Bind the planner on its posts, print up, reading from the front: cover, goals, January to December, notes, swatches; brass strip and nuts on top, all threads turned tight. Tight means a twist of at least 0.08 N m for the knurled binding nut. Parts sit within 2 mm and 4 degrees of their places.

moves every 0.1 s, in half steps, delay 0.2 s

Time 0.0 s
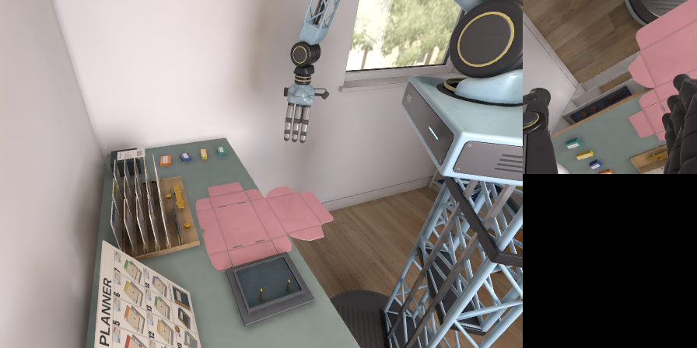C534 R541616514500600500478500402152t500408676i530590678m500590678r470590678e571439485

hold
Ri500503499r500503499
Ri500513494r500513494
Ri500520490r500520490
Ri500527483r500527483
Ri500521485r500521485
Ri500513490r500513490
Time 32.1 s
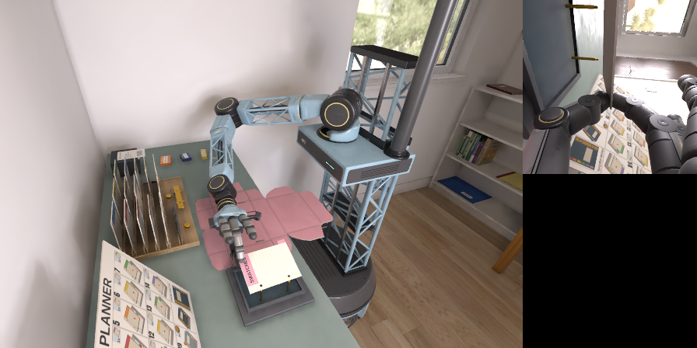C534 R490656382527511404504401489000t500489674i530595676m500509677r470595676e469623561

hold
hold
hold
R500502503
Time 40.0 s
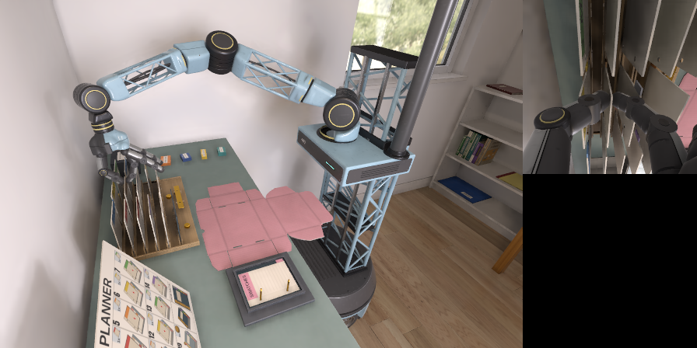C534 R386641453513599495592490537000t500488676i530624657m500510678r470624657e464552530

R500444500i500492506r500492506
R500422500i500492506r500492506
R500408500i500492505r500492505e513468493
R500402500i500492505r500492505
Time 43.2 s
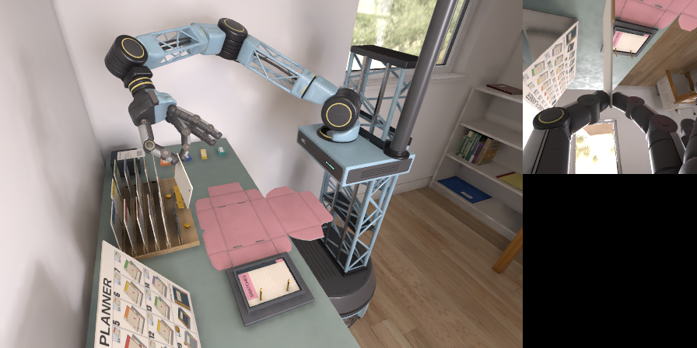C534 R450592408549572451579487560000t500488675i530612667m500510678r470612667e471544544

R577508430474494484500
R576514431474494484500r500501499
R574524432474492484500i500501499m500497499r500502498
R573540433477492485500r500501499
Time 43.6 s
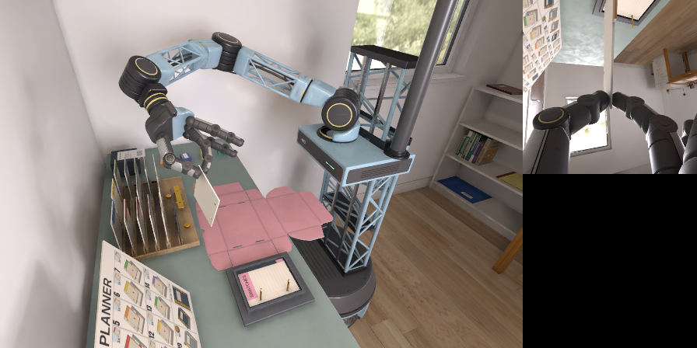C534 R467592393559557442575490566000t500488675i530615665m500510678r470615665e466555542

R566554438478494486500
R558558446479496488500e476614473
R545552460483498490500e481628477
R529538475490498493500e489602481
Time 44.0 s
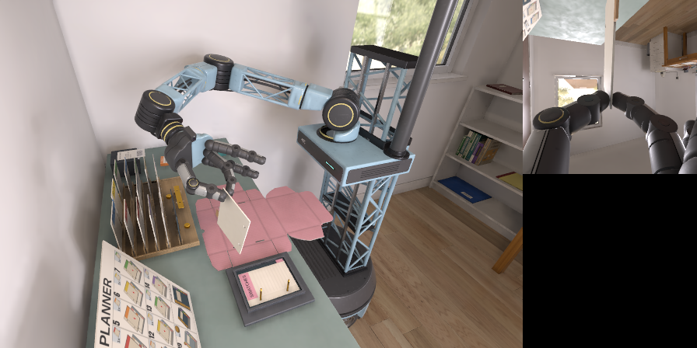C534 R482599379567540438570494571000t500488675i530616664m500510678r470616664e459573535

R513518488e493552490
Re497518500
hold
hold
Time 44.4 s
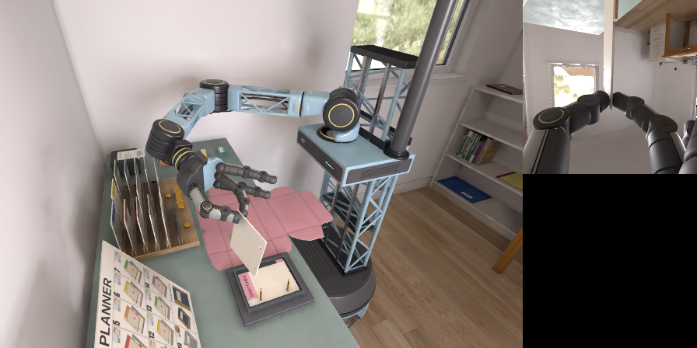C534 R489607372570532436568496573000t500488675i530616664m500510678r470616664e457593531

hold
R500500500494500495500e501546502
R500500500486500488500e505598504
R498504501481500484500
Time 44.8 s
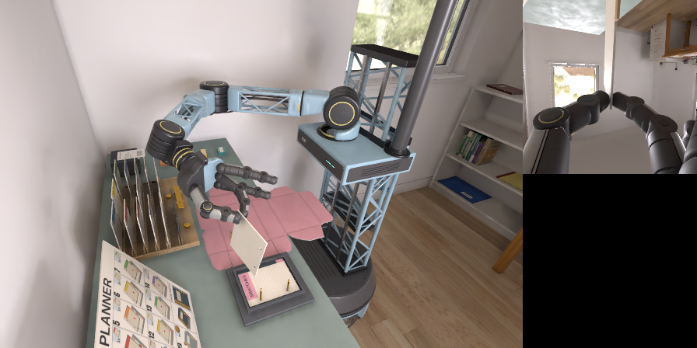C534 R489607373570531436568497573000t500488675i530616664m500510678r470616664e457597531

R498502501482500486500e513602501
R501502502489500491500
hold
R502500499499500498500
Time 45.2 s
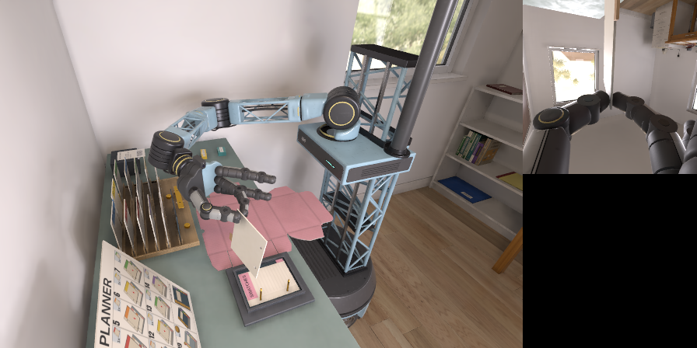C534 R489607373572516433568498573000t500488675i530616664m500510678r470616664e459616531

R500500500
Rt500503499m500494498
Rt500509496i500498501m500485493r500498501
R501500502502500499500t500516492i500494504m500475487r500495504
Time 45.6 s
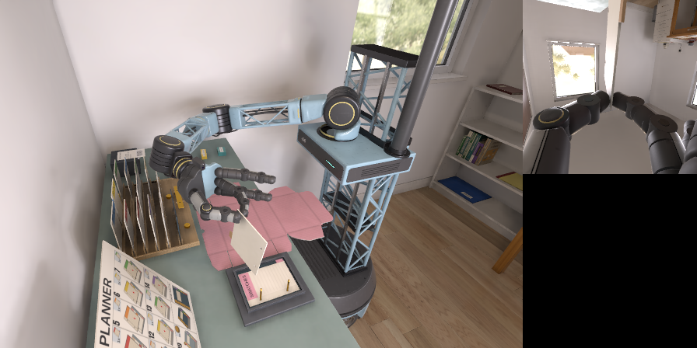C534 R489607373573515433568498573000t500488675i530616664m500510678r470616664e459617531

R501506502505504494500t500520490i500492505m500471484r500492505
R502514503509508486500i500492505m500471484r500492505
R501524504514510478500i500492505r500492505
R499528506516512471500i500492505r500492505
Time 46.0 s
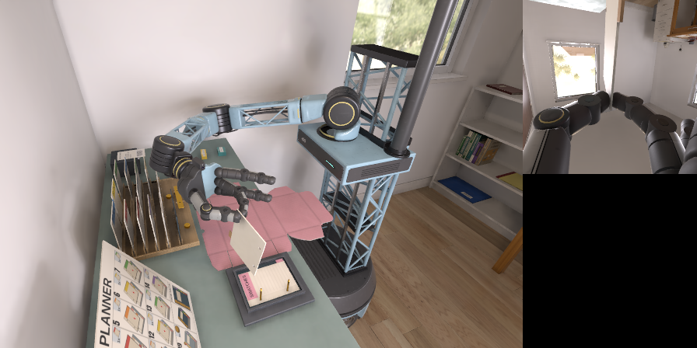C534 R489608373572514432569494572000t500489675i530609668m500509678r470609669e459617533

R500530507518514470500i500492505r500492505
R502530506518514470500i500493504
R500530507517512473500
R502530506517512473500
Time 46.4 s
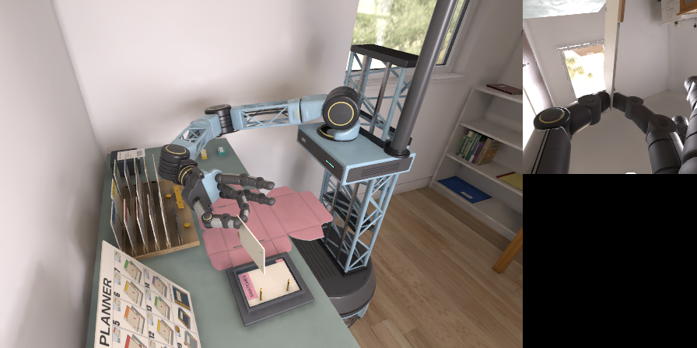C534 R489613374568509428572474565000t500490675i530601674m500509678r470601674e461620537

R502530506519514472500
R503530508518514470500
R500530507518514470500
R502532506519512472500
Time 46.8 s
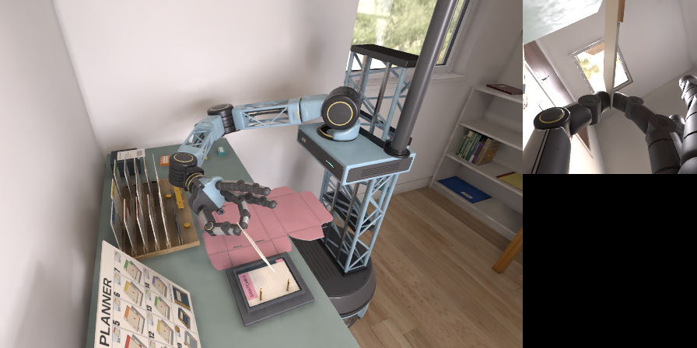C534 R489620375562505422570451552000t500490675i530597676m500509678r470598675e462622543

R503534508519512472500
R503536508519514472500
R501538509517514473500
R503540508516514471500
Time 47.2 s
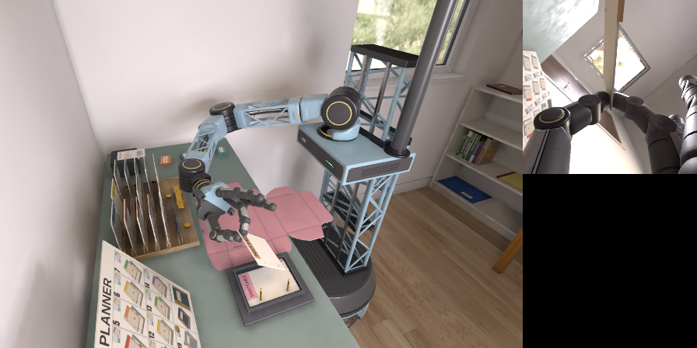C534 R490628376554503416559428536000t500490675i530597676m500509678r470598675e465623550

R501542509518514470500
R503542510519512472500
R503542508519512472500
R503544508519514472500
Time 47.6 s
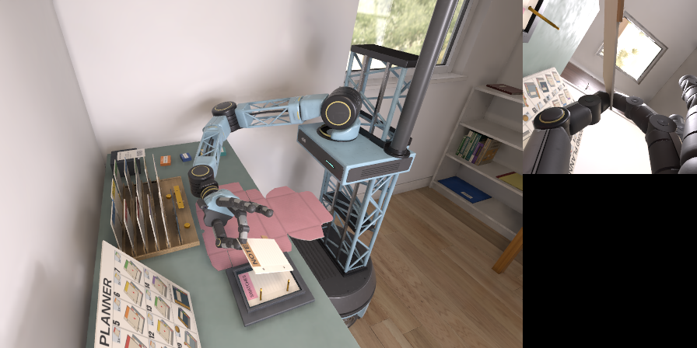C534 R490635378547503412547414522000t500490675i530597676m500509678r470598675e466624554

R501544509519514472500
R501542509519514472500
R503542508518512470500
R503542508517512473500
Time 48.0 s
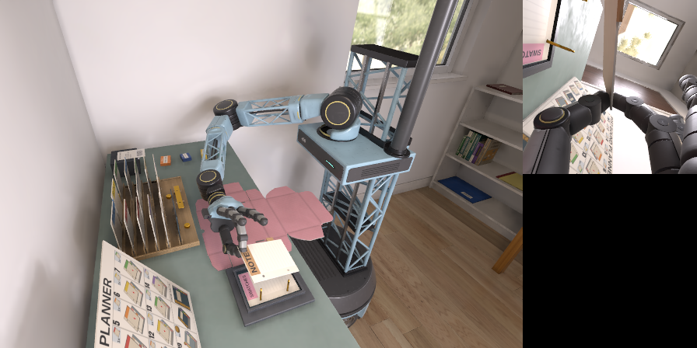C534 R490645380539507408528404505000t500490675i530597676m500509678r470598675e468623557

R502536506515510477500
R502524506512508482500
R502514503
R501504502503502498500
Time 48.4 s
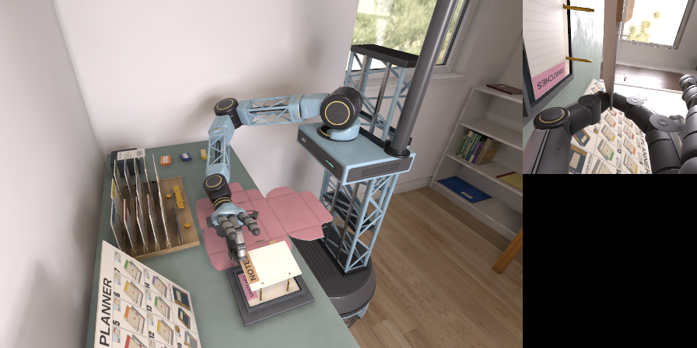C534 R490653381533511406508401492000t500490675i530597676m500509678r470598675e468623559

hold
hold
R500504500498504501500
R501508502498506501500
